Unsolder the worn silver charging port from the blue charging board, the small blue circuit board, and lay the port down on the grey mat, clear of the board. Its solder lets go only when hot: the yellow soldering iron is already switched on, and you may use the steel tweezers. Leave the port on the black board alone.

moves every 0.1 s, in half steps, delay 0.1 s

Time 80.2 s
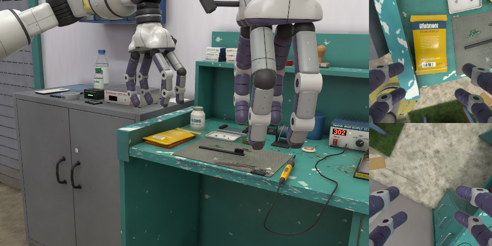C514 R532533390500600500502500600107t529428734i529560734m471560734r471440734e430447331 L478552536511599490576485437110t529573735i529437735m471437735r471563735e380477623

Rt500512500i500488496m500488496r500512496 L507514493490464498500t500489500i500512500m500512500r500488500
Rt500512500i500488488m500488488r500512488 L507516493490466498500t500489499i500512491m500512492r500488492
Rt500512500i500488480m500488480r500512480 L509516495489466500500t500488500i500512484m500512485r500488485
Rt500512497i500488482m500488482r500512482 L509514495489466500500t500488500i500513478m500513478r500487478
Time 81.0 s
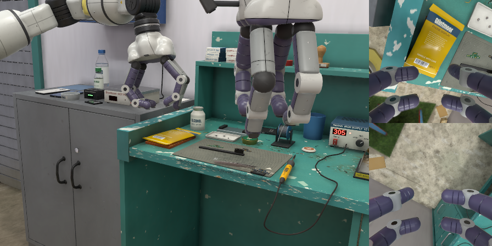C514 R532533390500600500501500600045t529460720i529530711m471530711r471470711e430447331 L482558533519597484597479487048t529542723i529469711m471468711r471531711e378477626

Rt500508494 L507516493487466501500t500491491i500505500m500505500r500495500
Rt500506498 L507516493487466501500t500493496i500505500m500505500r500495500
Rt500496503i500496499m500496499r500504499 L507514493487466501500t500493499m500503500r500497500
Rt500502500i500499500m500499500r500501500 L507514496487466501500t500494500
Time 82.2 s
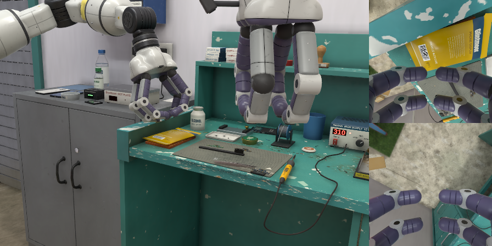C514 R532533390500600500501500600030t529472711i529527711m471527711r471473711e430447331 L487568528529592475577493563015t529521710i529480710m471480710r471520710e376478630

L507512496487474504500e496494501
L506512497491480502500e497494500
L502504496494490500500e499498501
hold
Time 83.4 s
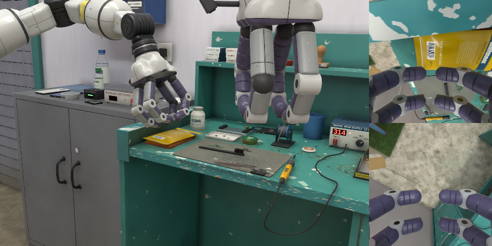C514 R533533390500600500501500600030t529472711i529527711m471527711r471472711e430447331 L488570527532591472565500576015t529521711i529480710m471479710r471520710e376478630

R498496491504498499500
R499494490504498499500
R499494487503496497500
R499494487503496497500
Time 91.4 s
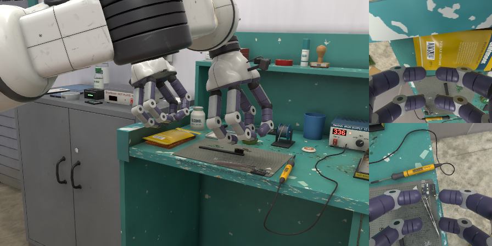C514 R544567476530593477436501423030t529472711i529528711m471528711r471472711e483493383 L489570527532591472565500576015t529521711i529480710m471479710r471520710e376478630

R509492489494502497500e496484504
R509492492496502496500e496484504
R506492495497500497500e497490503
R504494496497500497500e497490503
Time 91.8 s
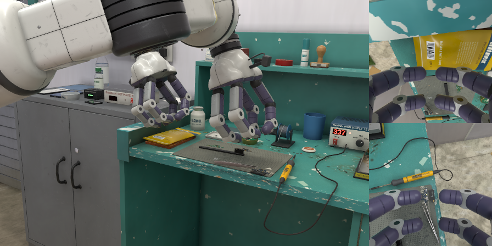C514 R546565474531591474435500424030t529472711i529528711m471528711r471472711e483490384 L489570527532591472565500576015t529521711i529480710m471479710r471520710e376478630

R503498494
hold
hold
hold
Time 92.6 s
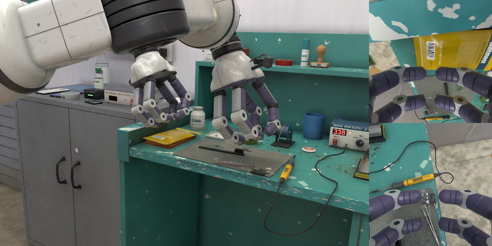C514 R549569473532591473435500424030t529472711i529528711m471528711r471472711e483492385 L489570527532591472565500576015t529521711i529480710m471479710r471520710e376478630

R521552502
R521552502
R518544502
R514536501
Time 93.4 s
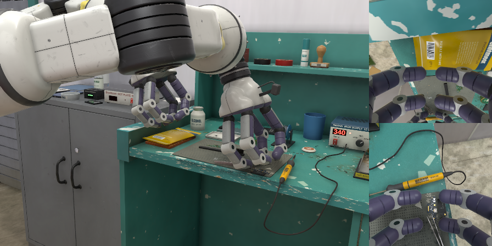C514 R554584474532591472435500424030t529472711i529528711m471528711r471472711e486499387 L489570527532591472565500576015t529521711i529480710m471479710r471520710e376478630

R500510500
R500508500
hold
Rr500499501
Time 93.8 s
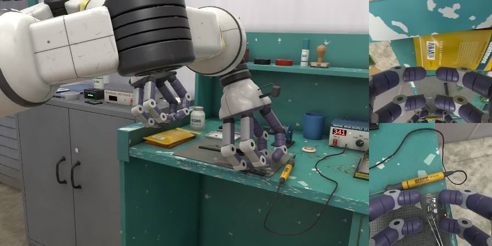C514 R554584474532591473435500424030t529472711i529528711m471528710r471473710e486499387 L488570527532590472565500576015t529521711i529480710m471479710r471520710e376478630

R501506499m500500501
R506506495
R513506491
R521504484m500501502
R523504481
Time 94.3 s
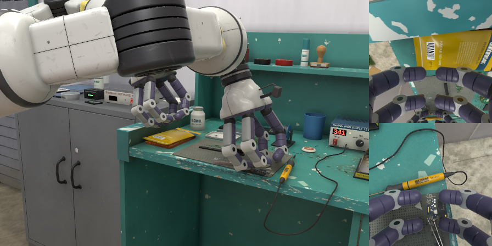C514 R555584473532591473435500424030t529472711i529528711m471527710r471473710e486500386 L488570528532590472565500576015t529521711i529480710m471479710r471520710e376478630

R522502483r500498502e499496496
R519502485499500499500 L500500500
R509496489
R500494492t500505500i500495500m500495501r500505501
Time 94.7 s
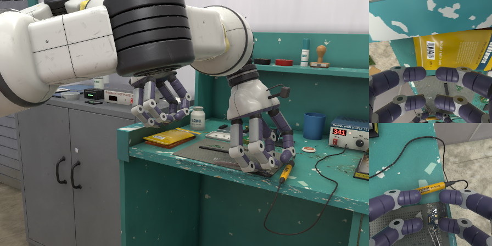C514 R559584470531591473435500424030t529472711i529528711m471528711r471472711e485499385 L488570527532590472565500576015t529521711i529480710m471479710r471520710e376478630

R493490493m500494500r500506500
R489492494t500505500i500495500m500494499r500507499
R487498495t500499500i500499500m500498499r500502499
R492506497t500502498i500495498m500494497r500506497
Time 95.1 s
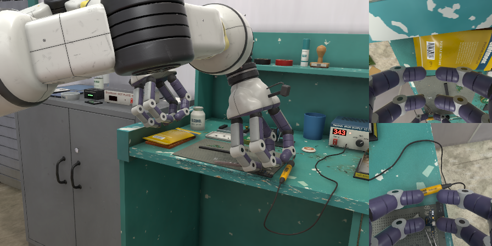C514 R558583469532591473435500424020t529477711i529522710m471522711r471478711e485499383 L488570527532590472565500576015t529521711i529480710m471479710r471520710e376478630

R497510497t500502500i500498500m500499500r500501500
R499510499t500503499i500495498m500495498r500505498
R500506500t500499501i500501501m500501501r500499501
Rt500500501m500502501r500498501
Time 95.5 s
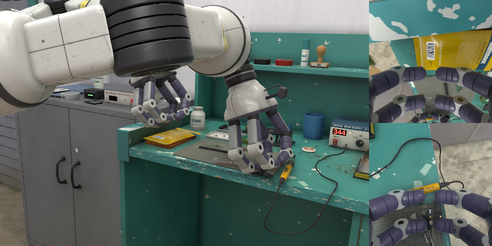C514 R557584468532591473435500424014t529479710i529519709m471518709r471482709e485499383 L488570527532590472565500576015t529521711i529480710m471479710r471520710e376478630

Rt500500501
Rr500496502
Rt500506499i500495500m500496500r500503501
Rt500506500
Rt500505500i500495500m500495500r500504501
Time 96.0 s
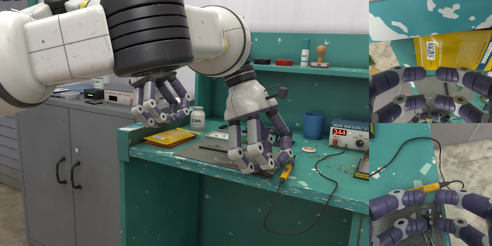C514 R557584468532591473435500424010t529482710i529518710m471518710r471482710e485499383 L488570527532590472565500576015t529521711i529480710m471479710r471520710e376478630

Rt500504500i500495500m500495500r500504501
Ri500495500m500495500r500504501
Rt500504500i500495500m500495500r500504501
Rt500504500i500496500m500499500r500499500
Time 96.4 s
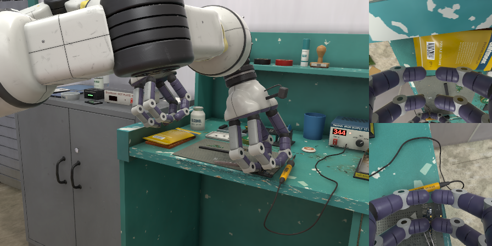C514 R557584468532591473435500424000t529487710i529512710m471514711r471486710e485499383 L488570527532590472565500576015t529521711i529480710m471479710r471520710e376478630

R500502497t500499499i500499499m500498498r500501499
Rt500499499i500498498m500497498r500503498
R503500497
R504498496t500502499i500497498m500496498r500504499
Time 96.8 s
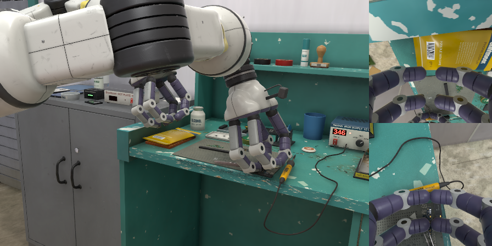C514 R557584468532591473435500424000t529487710i529511710m471512710r471487709e485499382 L488570527532590472565500576015t529521711i529480710m471479710r471520710e376478630

R507496493t500503499i500496498m500496498r500504499
R509496492t500501499i500498499m500498499r500502499
R510496493r500502499
R510494493
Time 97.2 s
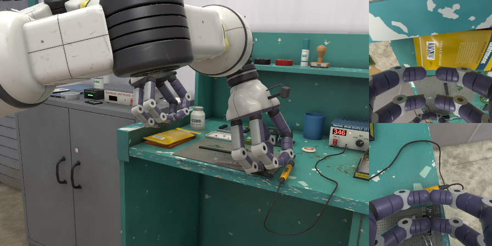C514 R558584467532591473435500424000t529488710i529510710m471512710r471488710e485499382 L488570527532590472565500576015t529521711i529480710m471479710r471520710e376478630

R507490493t500501500
R506484495
R496480504
R485478516
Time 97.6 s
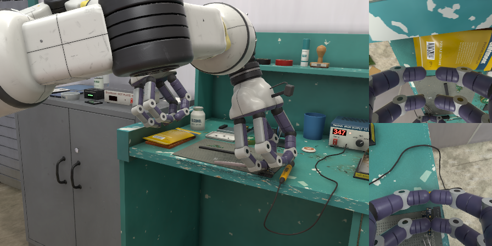C514 R560582466532591473435500424000t529487710i529510710m471512710r471488710e485499381 L488570527532590472565500576015t529521711i529480710m471479710r471520710e376478630

R469476531
R458478543
R448488556e500482538
R439498564
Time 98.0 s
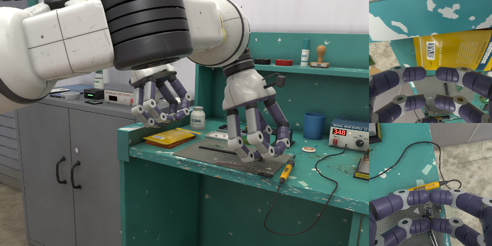C514 R553576473533591473435501424000t529488710i529510710m471512710r471488710e484495386 L488570527532591472565500576015t529521711i529480710m471479710r471520710e376478630

R435500568
R435498568
R436500564
R445506556
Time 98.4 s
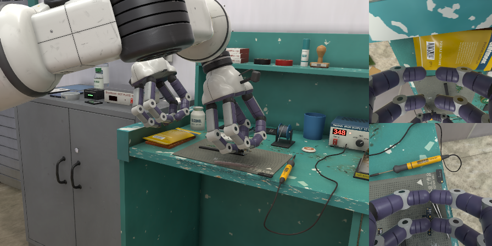C514 R540576486533590473435501424000t529488710i529510710m471512710r471488710e485493396 L488570527532591472565500576015t529521711i529480710m471479710r471520710e376478630

R463516539
R479526522
R494532508
R499534501
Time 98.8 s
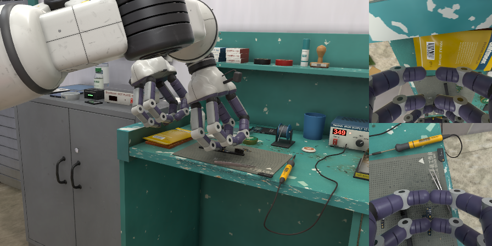C514 R533580494533590472435500424000t529488710i529510710m471512710r471488710e485495401 L488570527532591472565500576015t529521711i529480710m471479710r471520710e376478630

R501524499
R501514499e500500497
R500506500
hold
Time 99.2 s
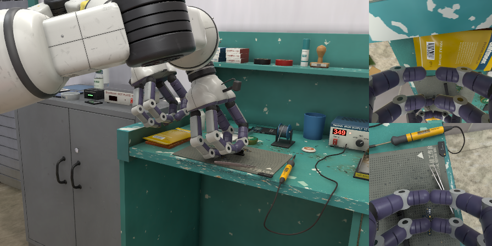C514 R533584494532591472435500424000t529488710i529510710m471512710r471488710e486496401 L488570527532590472565500576015t529521711i529480710m471479710r471520710e376478630

hold
hold
hold
Rt500499500i500501500m500500499r500499500
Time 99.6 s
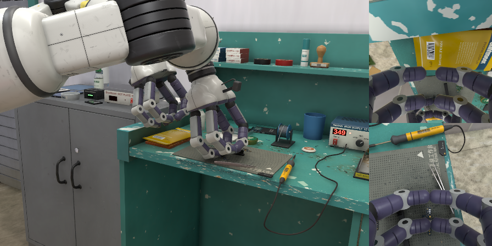C514 R533584494532591473435500424000t529488710i529510710m471512710r471488710e486496401 L488570527532590472565500576015t529521711i529480710m471479710r471520710e376478630

Rt500495500i500507500m500505500r500495500
Rt500492501i500510501m500509501r500492501
Rm500508501r500491502
Rm500506501r500492502
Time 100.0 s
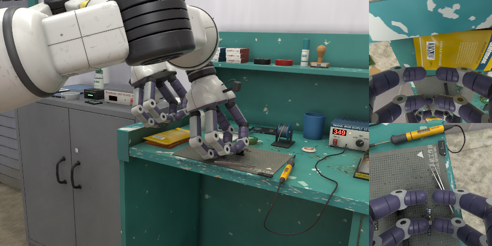C514 R533584494532591473435500424013t529480711i529519711m471518710r471482709e486496401 L488570527532590472565500576015t529521711i529480710m471479710r471520710e376478630

Rt500499500i500502500m500504501r500494502
Rr500495502
R500500500m500503501
R500494500
R501482499
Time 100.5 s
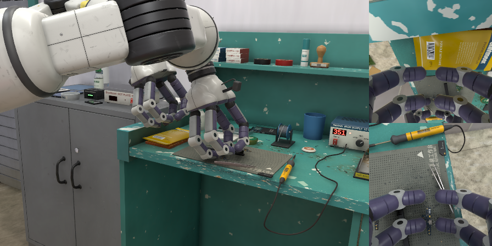C514 R532584494532591473435500424016t529479711i529521711m471522711r471478710e486496401 L488570527532590472565500576015t529521711i529480710m471479710r471520710e376478630

R501464501m500499500r500500501
R501446501m500498500r500502500
R506430497
R512428492500502500500t500494500i500506500m500505500r500496499
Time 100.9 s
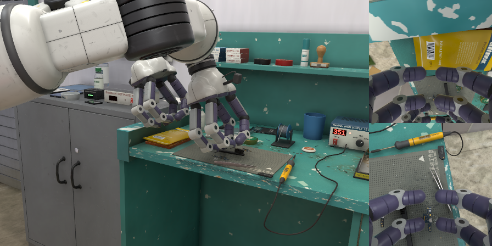C514 R533575494532591473435500424016t529479711i529521711m471522711r471477711e484492401 L488570527532590472565500576015t529521711i529480710m471479710r471520710e376478630

R517446489506512500500t500491500i500509500m500509500r500492500
R519476488511522500500i500508500r500493500
R526498484514528501500r500496500
R530502483516532499500
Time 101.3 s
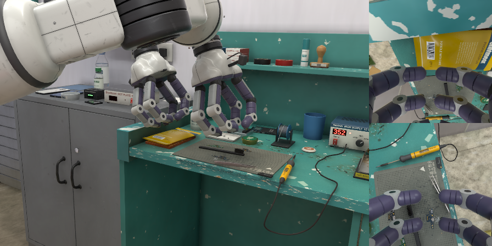C514 R536566492529592475428504431033t529471711i529529711m471530711r471471711e484490398 L488570527532590472565500576015t529521711i529480710m471479710r471520710e376478630

R533502480517532501500t500499500
R534502477517532501500
R536504478517532501500e501506477
R536504480514532501500
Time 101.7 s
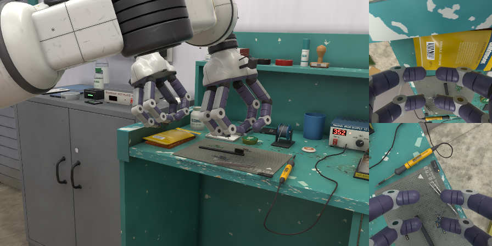C514 R543567488523595480413510452035t529469711i529530711m471530711r471470711e484493393 L489570527532590472565500576015t529521711i529480710m471479710r471520710e376478630

R535502479514532501500
R534504477515532502500 L501500499
R536504478514532501500 L510500491
R536504480513534502500 L523498481
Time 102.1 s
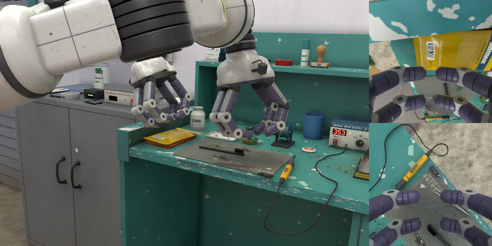C514 R550568483517597485404513475035t529469711i529530711m471530711r471470711e485495390 L489570527532590472565500576015t529521711i529480710m471479710r471520710e376478630

R535506479511532503500 L545496467
R536504478511532503500 L566494450
R536502478511534503500 L581492437
R535502479511534503500 L586492432
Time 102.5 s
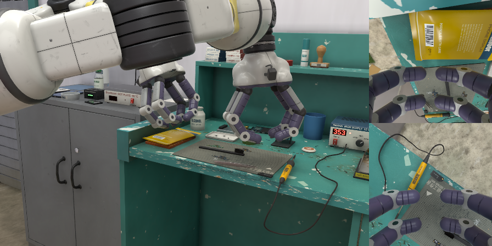C514 R557568479510599490401510501035t529469711i529530711m471530711r471470711e486498389 L499569519531591472566501575015t529521711i529480710m471479710r471520710e386482617

R535504479511532503500 L589492432499498496500
R535506479511534503500 L591490430
R535506479510534505500 L586490434
R535504479508532506500 L576492441
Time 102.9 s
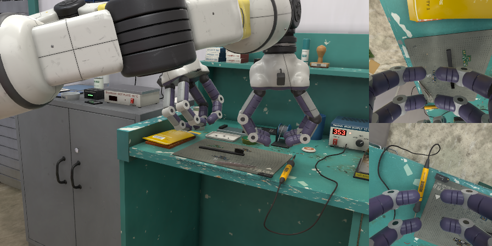C514 R564569475504600496404505526035t529469711i529530711m471530711r471470711e486501389 L517567505530591471566503575015t529521711i529480710m471479710r471520710e398489596

R530502483507526505500 L560494456500498492500
R522502488504520502500 L538498473
R509500495501512499500 L519498488
R501498499
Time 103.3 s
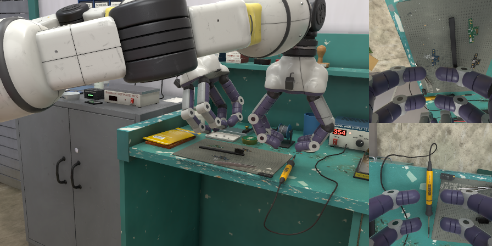C514 R569570472499600500409499542035t529469711i529530711m471530711r471470711e487502391 L527567497530591471566502575015t529521711i529480710m471479710r471520710e402492585

L501498501
hold
R500502500
hold
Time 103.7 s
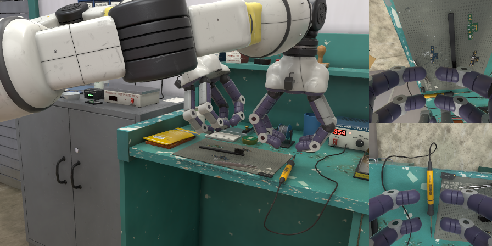C514 R570570472500600500410500544035t529469711i529530711m471530711r471470711e487502390 L528566497533590471565500576015t529521711i529480710m471479710r471520710e402491586

R500508500
R500518500
R500538500t500502499i500498499m500498499r500502499
R501554501t500504499i500496498m500495498r500504498
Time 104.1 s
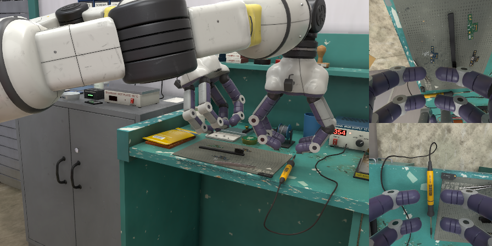C514 R570572472500600500410500544035t529469711i529530711m471530711r471470711e487504389 L528566497533590471565500576015t529521711i529480710m471479710r471520710e402491586

R501560501t500501500i500499500m500499500r500501500
R500554500t500502499i500497499m500497499r500503499
R499542499t500502501i500498501m500498501r500502501e500512489
R500532500t500501500i500498500m500498500r500502500
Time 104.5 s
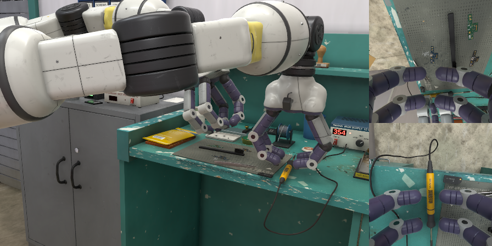C514 R570584472500600500410500544029t529472710i529527710m471527710r471473710e488508388 L528566497533590471565500576015t529521711i529480710m471479710r471520710e402491586

R500526500t500501501i500499501r500501501
R500522500t500501499i500498499m500498499r500502499
R500514500t500499500i500500501m500500501r500500501
Rt500501500
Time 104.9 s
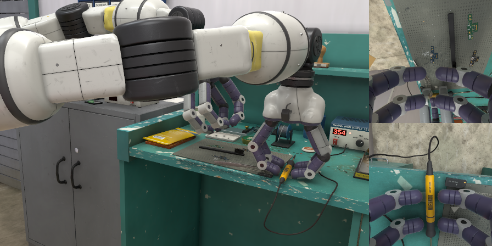C514 R569588472500600500410500544025t529474710i529525709m471525709r471475710e488510388 L528566497533590471565500576015t529521711i529480710m471479710r471520710e402491586

R501508499t500500501r500499501
hold
Ri500502501m500502502
Rt500506500i500496501m500496502r500505500
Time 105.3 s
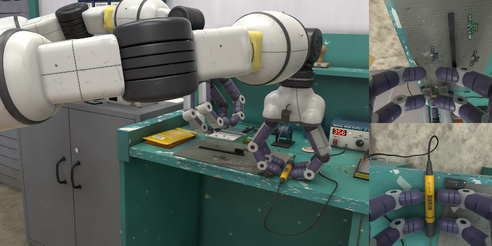C514 R569588473500600501410499544025t529474711i529525710m471525709r471474711e488510387 L528566497533590471565500576015t529521711i529480710m471479710r471520710e402491586

Rm500496501
Ri500496501m500496501r500506500
R503510497499500499500t500503500i500495500m500496501r500506500
Rt500503500i500495500m500496501r500505500
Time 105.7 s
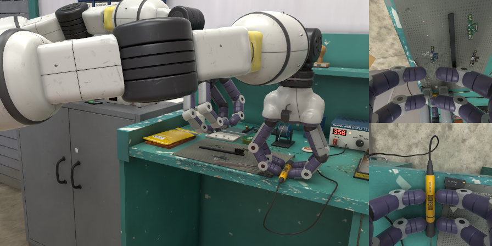C514 R569588473500600501410499543014t529480711i529520710m471522710r471481711e488510387 L528566497533590471565500576015t529521711i529480710m471479710r471520710e402491586

Rt500503500i500495500m500496501r500506500
Rt500499500i500499500m500501501r500501500
Rt500503497i500494496m500495498r500507496
Rt500508495i500487493m500488494r500513492
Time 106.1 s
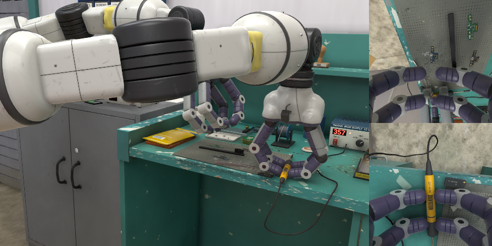C514 R569588473500600501410500543012t529481711i529518711m471521709r471483711e488510387 L528566497533590471565500576015t529521711i529480710m471479710r471520710e402491586

Rt500511494i500483491m500483492r500517490
R503502497t500510494m500484493
R503492497r500515491
R501478499
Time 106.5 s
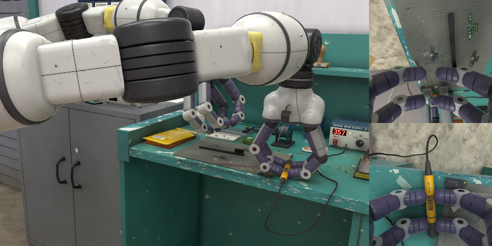C514 R570588472500600501410500544009t529482710i529517710m471519709r471485710e488510387 L528566497533590471565500576015t529521711i529480710m471479710r471520710e402491586

R499460499
R497446500
R499436499 L500500500
R497440500497492500500
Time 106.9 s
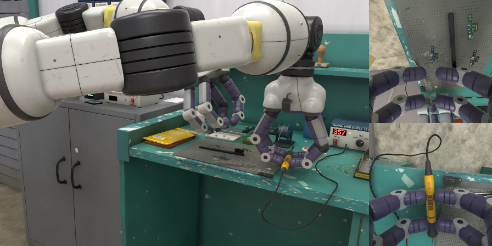C514 R569578472500600501410500544009t529482710i529517710m471519709r471485710e487505388 L528566497533590471565500576015t529521711i529480710m471479710r471520710e402491586

R494464500494476500500
R493490501489466500500
R493500501489462500500
R490496501489464500500
